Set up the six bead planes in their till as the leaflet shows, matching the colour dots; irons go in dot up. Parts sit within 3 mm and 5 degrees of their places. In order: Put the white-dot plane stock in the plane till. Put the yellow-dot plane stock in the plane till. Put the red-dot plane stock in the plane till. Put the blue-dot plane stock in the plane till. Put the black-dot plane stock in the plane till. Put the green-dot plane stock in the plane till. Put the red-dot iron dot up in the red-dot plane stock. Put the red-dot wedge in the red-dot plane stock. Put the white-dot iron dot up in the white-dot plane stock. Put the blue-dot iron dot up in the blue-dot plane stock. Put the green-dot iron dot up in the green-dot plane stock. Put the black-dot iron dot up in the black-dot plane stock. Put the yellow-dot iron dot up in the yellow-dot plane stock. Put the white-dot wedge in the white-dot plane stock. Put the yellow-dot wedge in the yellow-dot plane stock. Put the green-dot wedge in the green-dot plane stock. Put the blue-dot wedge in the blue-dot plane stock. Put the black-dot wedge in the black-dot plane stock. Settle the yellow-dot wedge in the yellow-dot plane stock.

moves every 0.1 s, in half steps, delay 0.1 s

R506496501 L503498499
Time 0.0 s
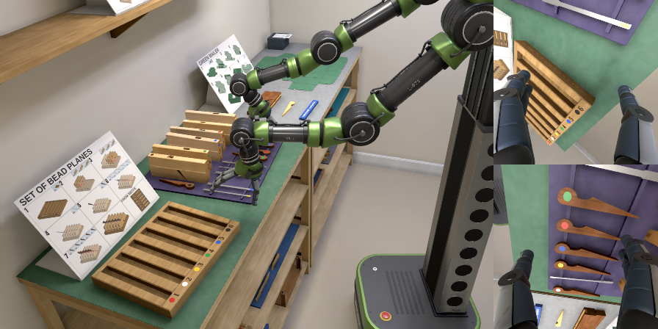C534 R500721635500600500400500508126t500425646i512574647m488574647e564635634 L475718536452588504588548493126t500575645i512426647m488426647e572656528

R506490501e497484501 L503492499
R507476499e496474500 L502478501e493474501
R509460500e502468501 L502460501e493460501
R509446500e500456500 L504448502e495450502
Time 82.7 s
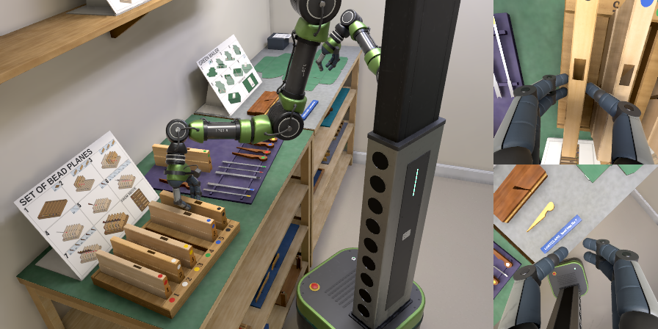C534 R578688721485594531589500545022t500480646i512519647m488519647e629669637 L439718528523597495454506411025t500523645i512481646m488481646e520666559

hold
Lt500502501
Li500498500
hold
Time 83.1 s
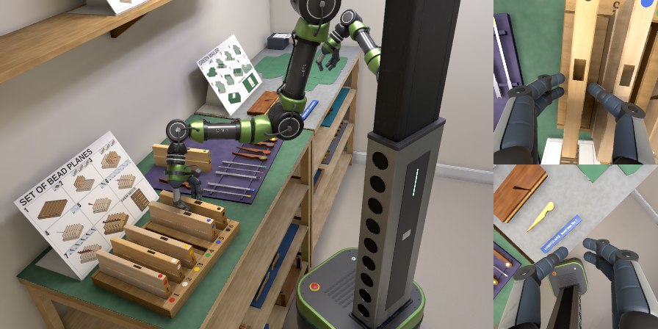C534 R578688721485594530589500545022t500480646i512519647m488519647e629669637 L439718528523597495454506411035t500527646i512475646m488474646e520666559

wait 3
L503494499
L502466501
L501438512501500503500t500501500i500499500m500499500
L496430544503498508500
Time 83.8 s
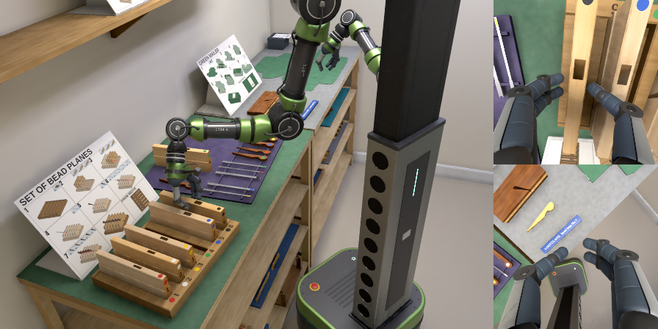C534 R578688721485594531589500545022t500480646i512519647m488519647e629669637 L439715528522597495454506411035t500527646i512474646m488474646e520666559

L492446582504496511500
L489468613507494514500
L488482626506494516500
L487490630507492518500
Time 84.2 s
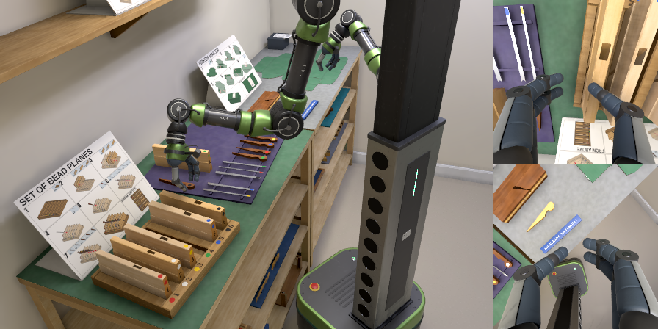C534 R578688721485594531589500545022t500480646i512519647m488519647e629669637 L437706545514599499456505410037t500528646i512474646m488474646e522666563

L487494630507492518500
L487494628510492517500
L486494627510494517500
L485494629510494517500
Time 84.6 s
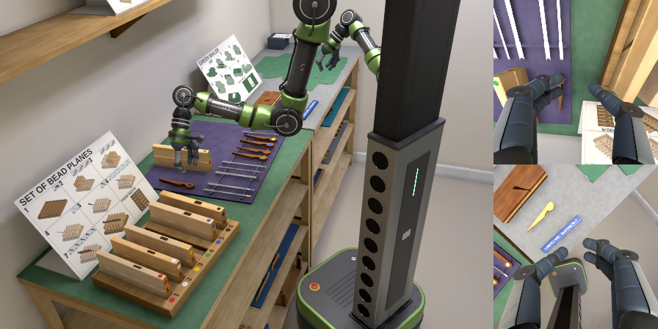C534 R578688721485594531589500545022t500480646i512519647m488519647e629669637 L434705569503600503460504408037t500528646i512474646m488474646e522667567

L485494629507494518500
L487494630507492518500
L487494630509492519500
L487496628510494517500
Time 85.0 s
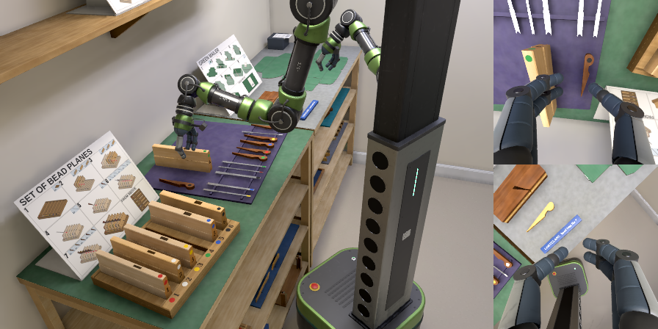C534 R578688721485594531589500545022t500480646i512519647m488519647e629669637 L431704589493600506463503407037t500528646i512474646m488474646e521666571

L488500621508494517500
L489518594508496512500
L494538563505496509500
L498534530
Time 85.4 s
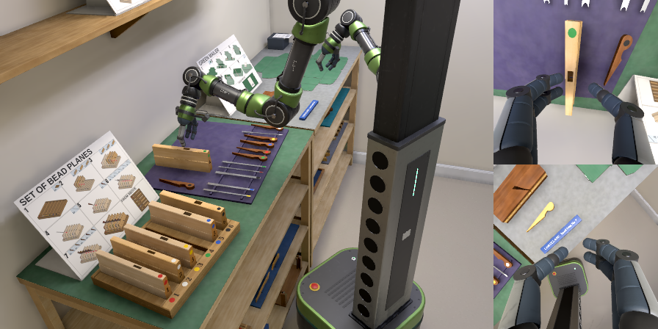C534 R578688721485594530589500545022t500480646i512519647m488519647e629669637 L428707611483598510466504406037t500528646i512474646m488474646e518664578

L500518509
hold
hold
L503500499
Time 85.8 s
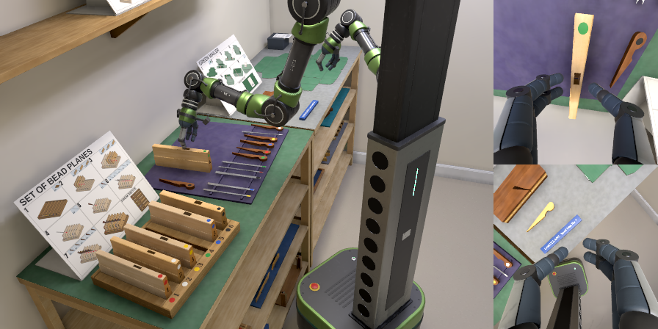C534 R578688721485594531589500545022t500480646i512519647m488519647e629669637 L428709612482598511467504406037t500528646i512474646m488474646e518664578

hold
hold
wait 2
L482510505
L465522511502502501500
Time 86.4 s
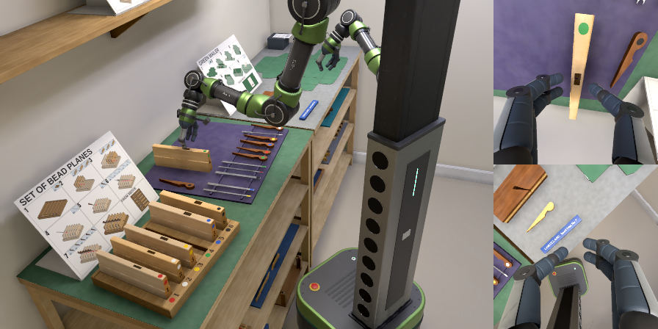C534 R578688721485594530589500545022t500480646i512519647m488519647e629669637 L428710612482598511467504406037t500528646i512474646m488474646e517664579

L455532513
L460534511
L475536507
L488532503
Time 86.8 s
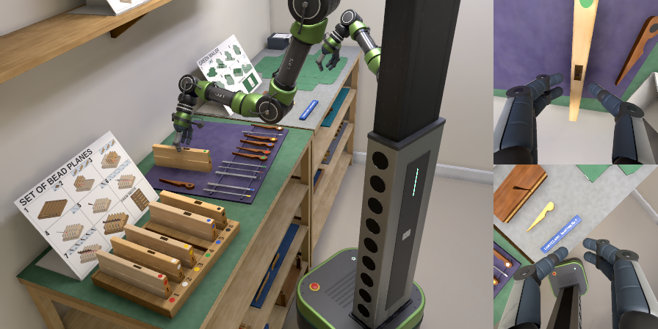C534 R578688721485594530589500545022t500480646i512519647m488519647e629669637 L421715615482598512466505406037t500528646i512474646m488474646e511662582

L498522499
hold
hold
hold
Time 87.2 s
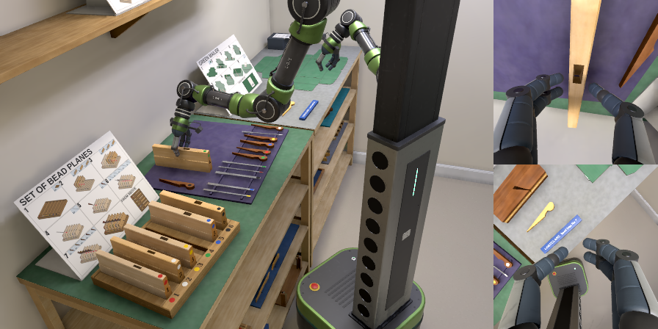C534 R578688721485594531589500545022t500480646i512519647m488519647e629669637 L420719615482598512466505406037t500528646i512474646m488474646e511661582

hold
Lt500495500i500504500m500504500
Li500505500m500505500
L503498499t500495500
Lt500495500i500505500m500505500
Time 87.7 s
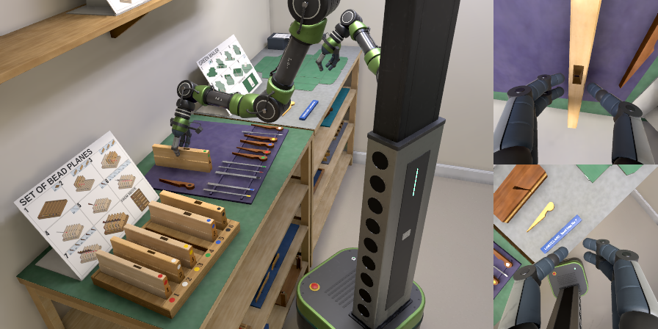C534 R578688721485594530589500545022t500480646i512519647m488519647e629669637 L420719615482598512466505406029t500524646i512477646m488477646e511661582

Lt500495500i500505500m500505500
Lt500495500i500505500m500505500
Lt500497500i500505500m500505500
Lt500500499i500505500m500505500
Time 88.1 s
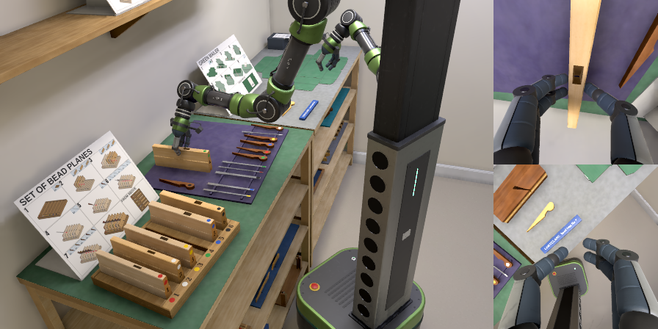C534 R578688721485594530589500545022t500480646i512519647m488519647e629669637 L420719615482598512466505406020t500519646i512482646m488482646e511661582

Lt500498499i500501500m500501500
Lt500489496i500505498m500505498
Lt500481492i500511495m500511495
Lt500476489i500516493m500516493
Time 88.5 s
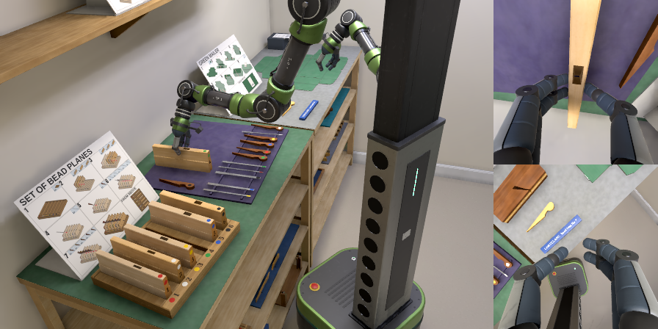C534 R578688721485594530589500545022t500480646i512519647m488519647e629669637 L420719615482598512466505406016t500517645i512483646m488483647e511661582

L503492499t500478490i500517493m500517493
L503464499t500479491
L501428498t500480491
L500392500
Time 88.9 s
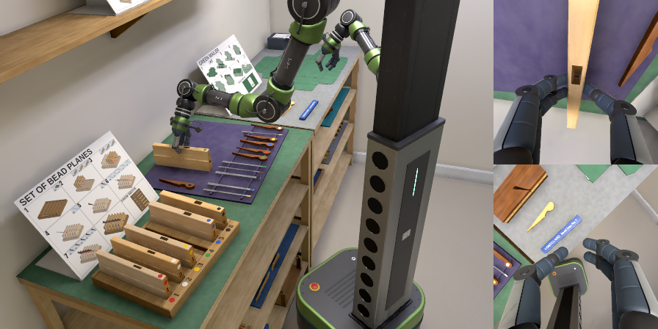C534 R578688721485594530589500545022t500480646i512519647m488519647e629669637 L420715615482598512466505406015t500516644i512484646m488484646e511661582

L506376496
L522382484
L546402466501500498500
L570440441502498496500
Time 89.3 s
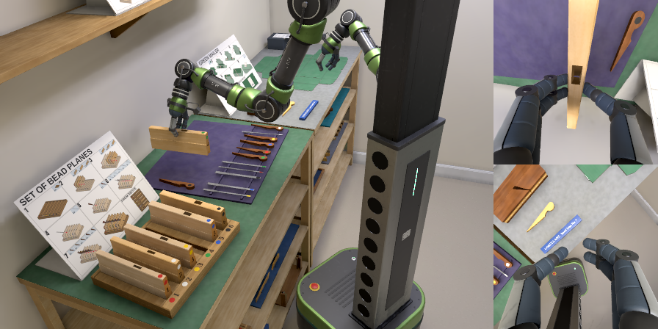C534 R578688721485594530589500545022t500480646i512519647m488519647e629669637 L423695612482598512466505406015t500516644i512484646m488484646e512662581

L587470422504496495500
L592492405502494495500
L585494396502494496500
L570492386500492496500
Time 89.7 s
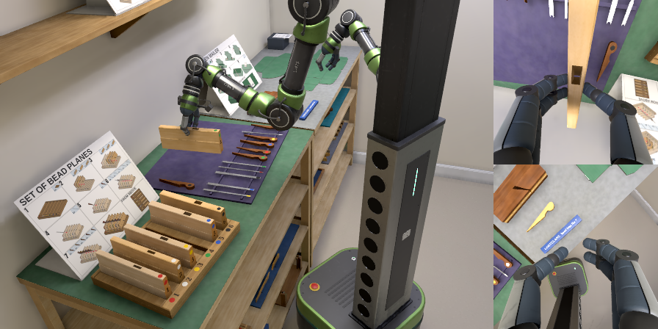C534 R578688721485594530589500545022t500480646i512519647m488519647e629669637 L437691597484598513469508405015t500516644i512484646m488484646e525667572

L555490380498492495500
L538488375495492496500
L523484373495492498500
L509482371492490499500
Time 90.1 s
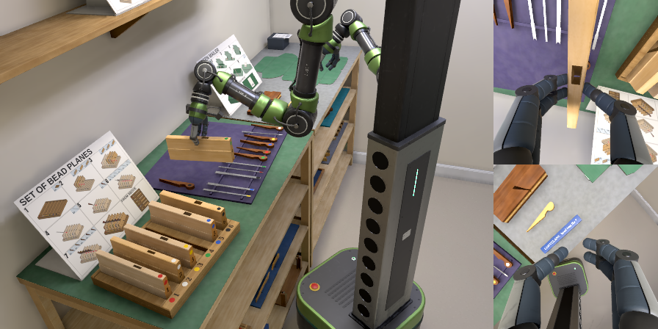C534 R578688721485594530589500545022t500480646i512519647m488519647e629669637 L445689576485598511473507404015t500516644i512484646m488484646e534669566

L496480369492492499500
L483480370489492500500
L474480371488494501500
L466482374488496501500
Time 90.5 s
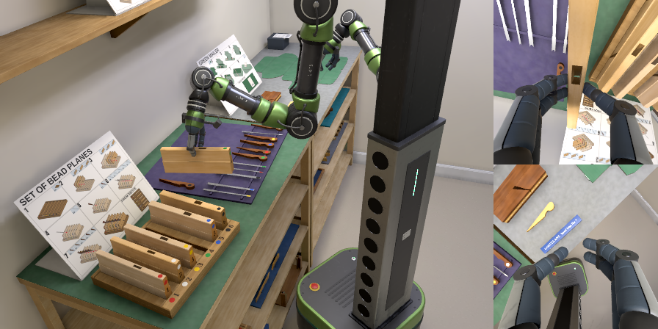C534 R578688721485594530589500545022t500480646i512519647m488519647e629669637 L443687556485599507478503403015t500516644i512484646m488484646e534668564

L460484373488500503500
L457486374489504504500
L457492374489508504500
L457500374493514501500
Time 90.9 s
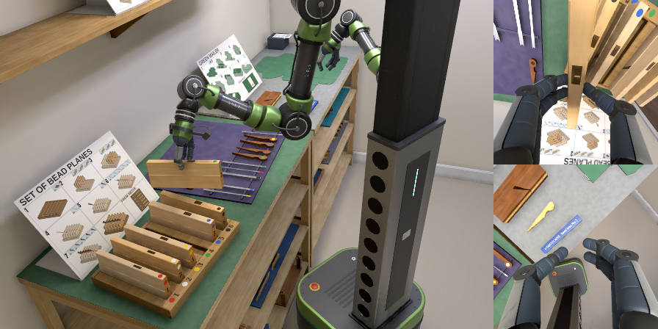C534 R578688721485594530589500545022t500480646i512519647m488519647e629669637 L436685534484599501477497403015t500516644i512484646m488484646e527668561

L459510375496520498500
L461530380504528495500
L468550390510534491500
L477570413515530491500
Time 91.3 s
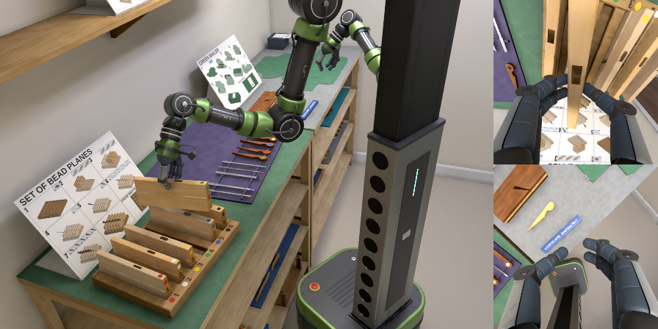C534 R578688721485594530589500545022t500480646i512519647m488519647e629669637 L428690510488599505462500408015t500516644i512484646m488484646e517665553

L485578439515524491500
L492582464t500481492i500517493m500517493
L496572479
L500550489
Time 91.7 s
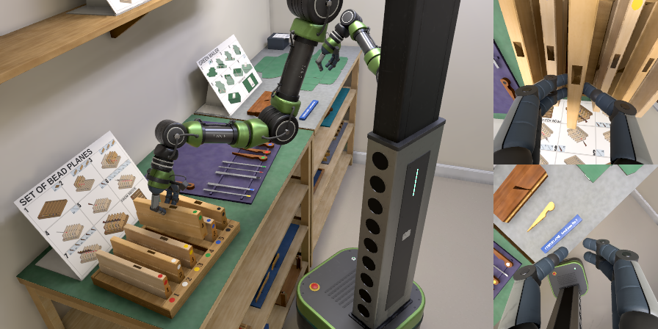C534 R578688721485594531589500545022t500480646i512519647m488519647e629669637 L425704501493599512452508412015t500516644i512484646m488484646e514663548

hold
hold
hold
hold
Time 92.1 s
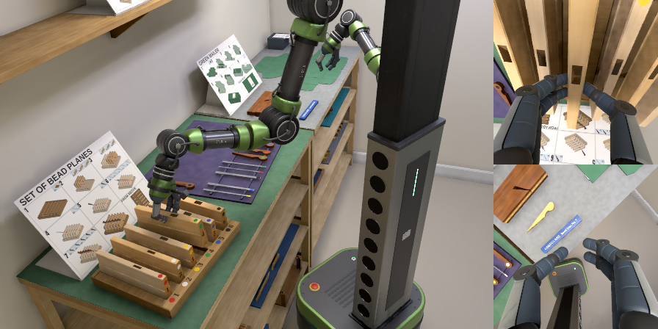C534 R578688721485594531589500545022t500480646i512519647m488519647e629669637 L425707501493599512452507412015t500516644i512484646m488484646e514663548

L502500501500502500500
L502504501
L502508501
L503508499
L500510500
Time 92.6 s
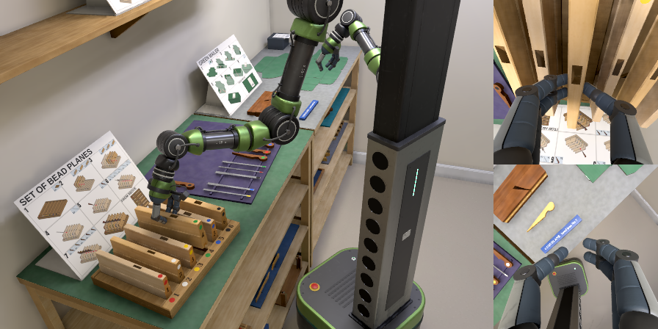C534 R578688721485594531589500545022t500480646i512519647m488519647e629669637 L425709501493599512452507413015t500516645i512484646m488484646e514663548

L497512501
L497516503
L498518504
L496514505
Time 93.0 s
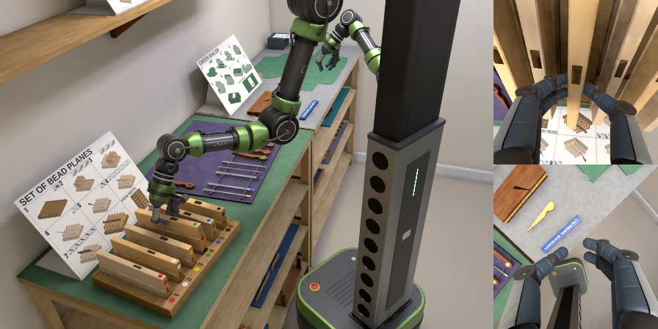C534 R578688721485594531589500545022t500480646i512519647m488519647e629669637 L424712501493599512452507413015t500516645i512484646m488484646e514663548

L493508506
L494504504499500502500
L499504502500500504500
L503510499503500508500i500518492m500518492
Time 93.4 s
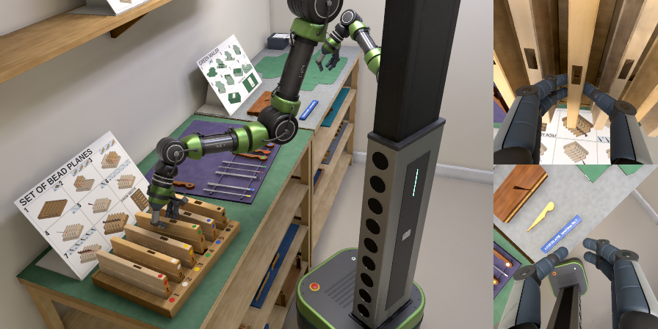C534 R578688721485594531589500545022t500480646i512519647m488519647e629669637 L423714501493599512452507413015t500516644i512484646m488484646e513663548

L508514497506500511500
L511516496506500511500
L513514495504500511500
L509508495504500506500
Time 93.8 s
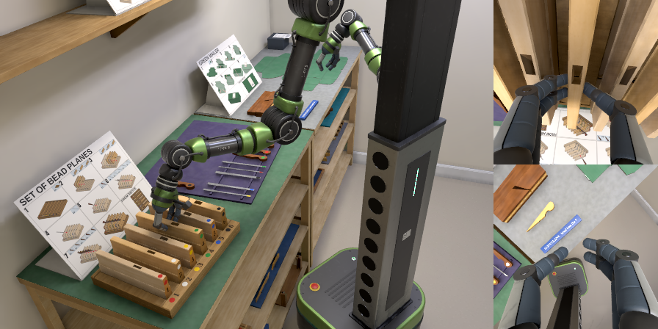C534 R578688721485594531589500545022t500480646i512519647m488519647e629669637 L425717501487598515451507413015t500517645i512484646m488484646e517664549

hold
hold
hold
L504504500t500486495i500513495m500513495
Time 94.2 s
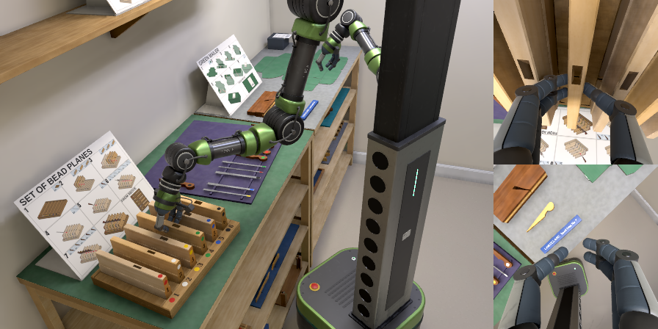C534 R578688721485594530589500545022t500480646i512519647m488519647e629669637 L425717501485598516451507413016t500517645i512484646m488484646e517664549

Lt500495499i500505499m500505499
Lt500501500i500499500m500499500
Lt500502500i500498500m500498500
Lt500503500i500497500m500497500
L503502499t500503500i500496500m500496500
Lt500506500i500494500m500494500
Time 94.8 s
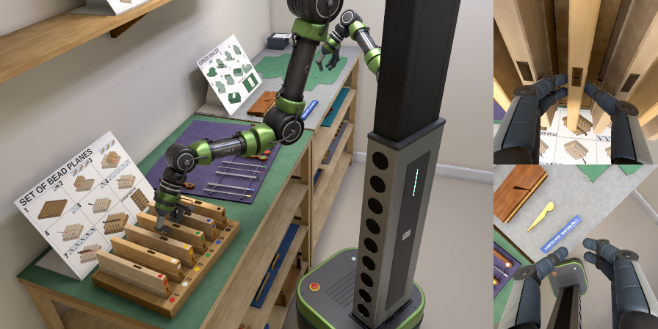C534 R578688721485594530589500545022t500480646i512519647m488519647e629669637 L425718501485598516451507413022t500520645i512481646m488481646e518664549

Lt500505500
hold
hold
hold
hold
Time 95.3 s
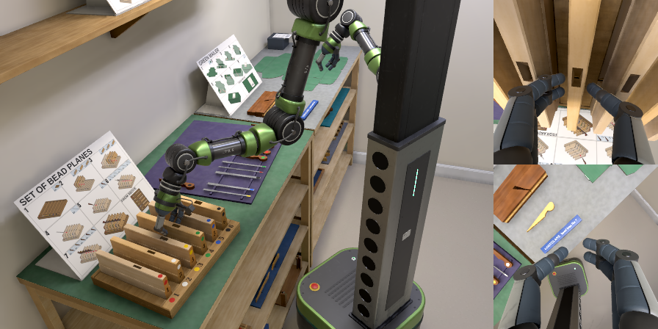C534 R578688721485594531589500545022t500480646i512519647m488519647e629669637 L425718501485598516451507413032t500525645i512476646m488476646e518664549

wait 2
L503494499
L503472499
L503448499
L503436499
L504442502
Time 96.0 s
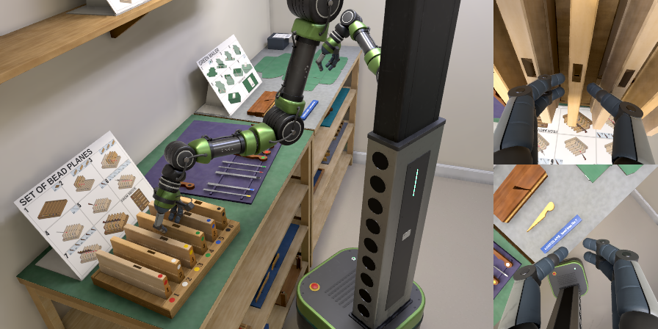C534 R578688721485594531589500545022t500480646i512519647m488519647e629669637 L425713501485598516451507413032t500525645i512476646m488476646e517664549

L504462502
hold
hold
hold
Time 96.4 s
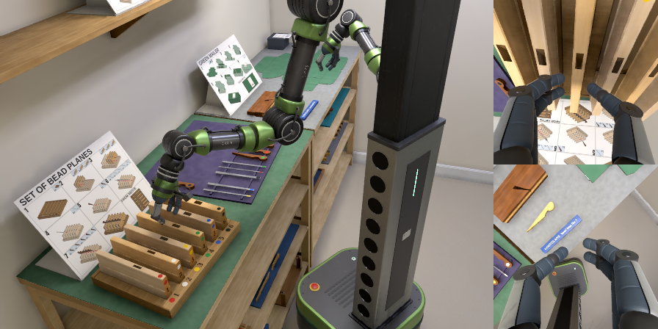C534 R578688721485594530589500545022t500480646i512519647m488519647e629669637 L425707501485598516451507413032t500525645i512476646m488476646e517664548

Li500499500m500499500
Lt500507502i500492502m500492502
L503498499t500523505i500480504m500480504
Lt500536504i500463503m500463503
Lt500541498i500462499m500462499
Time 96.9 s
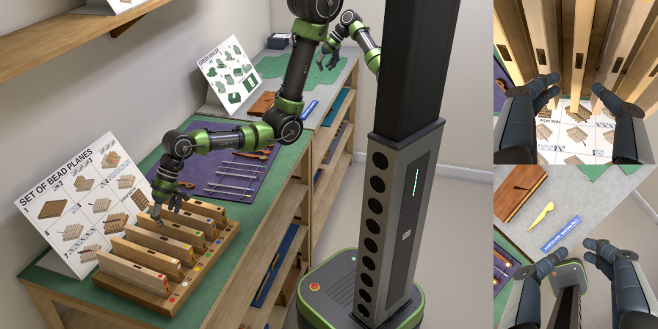C534 R578688721485594531589500545022t500480646i512519647m488519647e629669637 L425707501485598516451507413059t500539649i512463650m488463650e517664548

hold
Lt500516496i500483496m500483496
Lt500506498
hold
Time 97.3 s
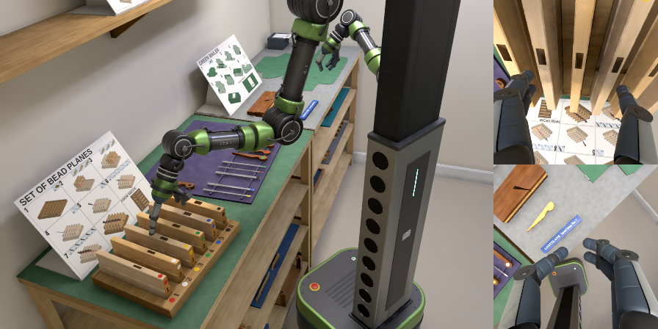C534 R578688721485594531589500545022t500480646i512519647m488519647e629669637 L425707501485598516451507413126t500575646i512428647m488428647e517664548

Lt500496500i500503500m500503500
Lt500488500i500512500m500511500
L503494499m500511500
L503476499t500490499i500510499m500510499
L503462499t500490499i500510499m500510499
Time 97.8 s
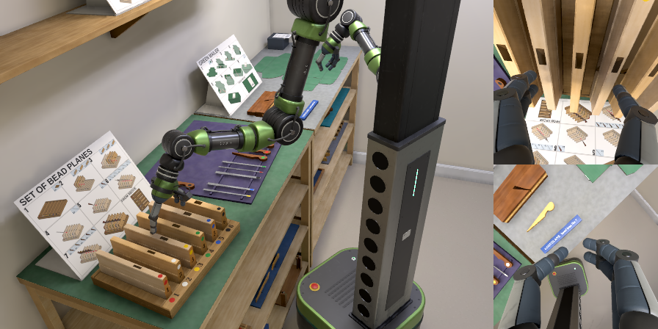C534 R578688721485594531589500545022t500480646i512519647m488519647e629669637 L425706501486598516451507413109t500564646i512438647m488437647e517664548

L503466499t500489500i500511500m500511500
Lt500488500i500512500m500512500
L503492499t500488498i500512498m500512498
Lt500488494i500512494m500512494
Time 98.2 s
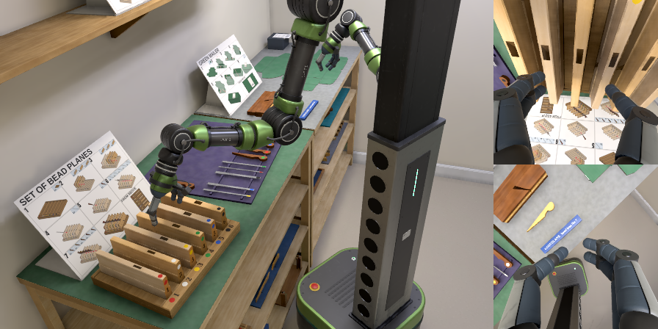C534 R578688721485594531589500545022t500480646i512519647m488519647e629669637 L425701501485598516451507413083t500551646i512451647m488451647e516664548

Lt500487488i500513488m500513488
Lt500487486i500512486m500513486
Lt500489490i500511490m500511490
Lt500489495i500510495m500510495 B501499500
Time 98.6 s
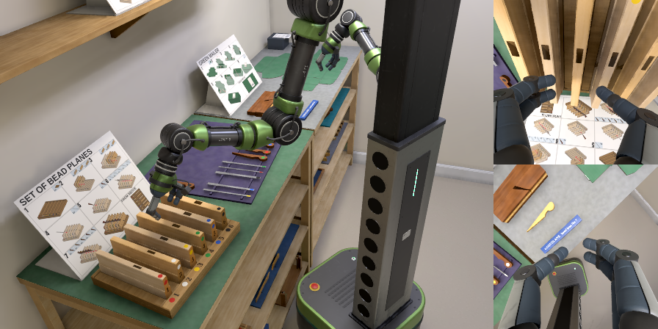C534 R578688721485594531589500545022t500480646i512519647m488519647e629669637 L425701501485598516451507413049t500534633i512468634m488468634e516664548

Lt500490498i500509498m500509498 B506491500
Lt500487499i500513499m500513499 B513479500
Lt500488500i500512500m500512500 B519472500
Lt500497498i500502499m500502499 B518474500
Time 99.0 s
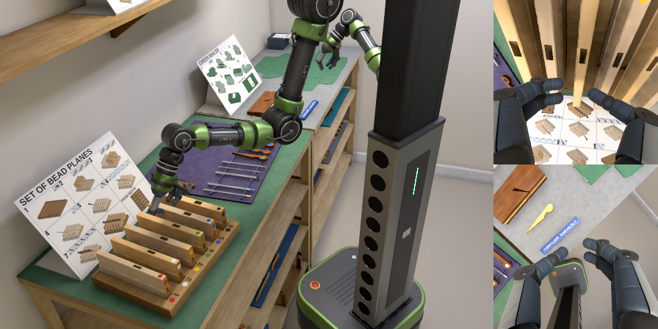C534 R579687726485594531589499545022t500480646i512519647m488519647e632669645 L427702505486598517451508413023t500521630i512480631m488480631e519664556

Lt500499500i500501500m500501500 B511484500
Lt500498499i500502499m500502499
Lt500491497i500507498m500507498
Lt500487493i500510496m500510496
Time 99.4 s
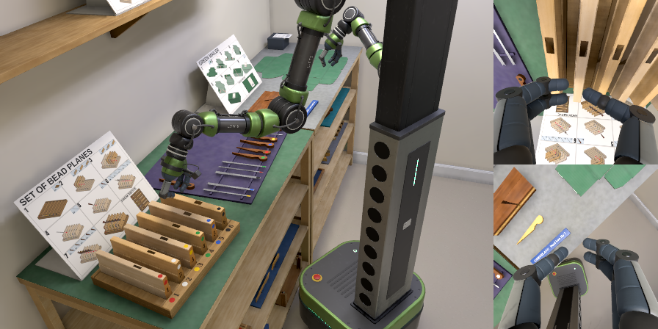C534 R583689737484594530589501545022t500480646i512519647m488519647e634669650 L431700516485598515451506413015t500516629i512484630m488484630e520664561

Lt500499501i500502501m500502501
hold
hold
hold
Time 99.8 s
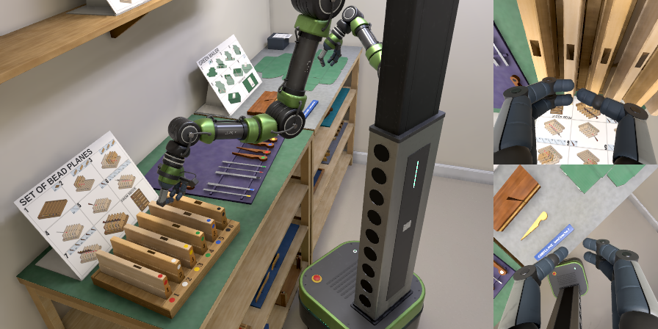C534 R582688732485594531589499545022t500480646i512519647m488519647e633669650 L429702512486598516451507413007t500512628i512488630m488488630e521664560

hold
hold
hold
hold
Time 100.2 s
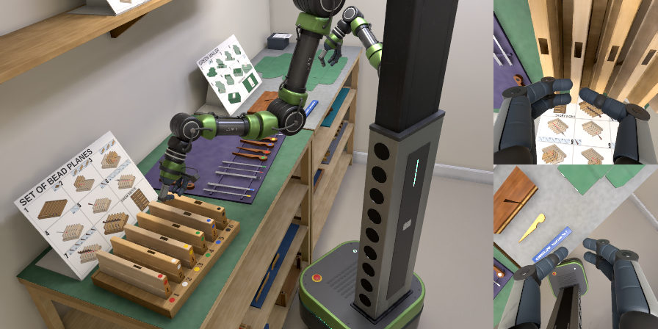C534 R582688734485594530589500545022t500480646i512519647m488519647e633669650 L430701514485598516451507413009t500514629i512487631m488487631e520664561

L523498528498494499500
L545498561497486497500
L569500592497478497500
L575502603498474495500
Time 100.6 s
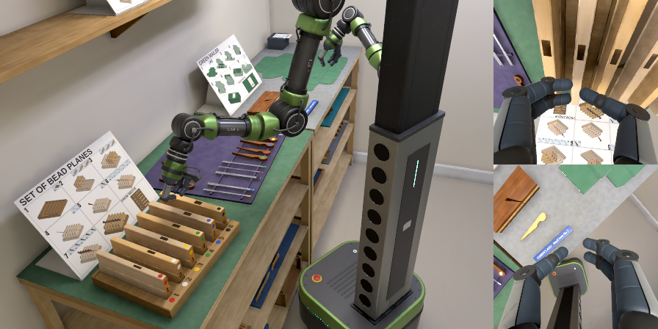C534 R582688734485594531589500545022t500480646i512519647m488519647e633669650 L434701519486598514456506411009t500514629i512487631m488487631e527666566

L580508607496470494500
L578514606497470492500
L575520607498468490500
L572524608498468490500
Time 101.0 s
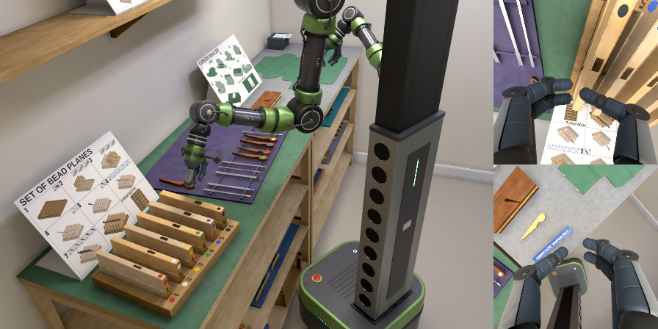C534 R582688734485594530589500545022t500480646i512519647m488519647e633669650 L446703536486599510470505405009t500514629i512487631m488487631e538668573

L570530609498468490500
L570536609499472488500
L568540609497476488500
L566542608497482488500
